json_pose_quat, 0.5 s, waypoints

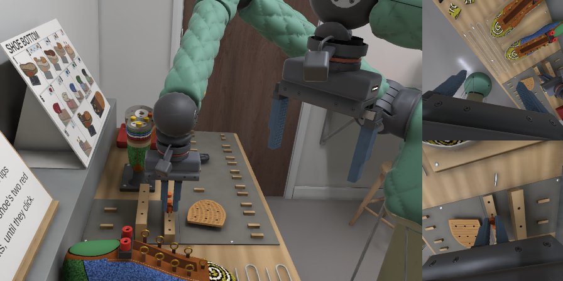R 732 -425 63, 0 0 -100, 75 -66 0, 13. L 769 -116 318, 0 0 -100, 0 -100 0, 110. Camera 1215 81 524, -70 -59 -40, -67 73 10
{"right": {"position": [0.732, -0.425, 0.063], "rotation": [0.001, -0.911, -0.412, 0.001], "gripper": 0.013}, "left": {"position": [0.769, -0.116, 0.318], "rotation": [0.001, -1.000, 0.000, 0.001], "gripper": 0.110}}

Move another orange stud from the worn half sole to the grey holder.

{"right": {"position": [0.731, -0.425, 0.054], "gripper": 0.000}}
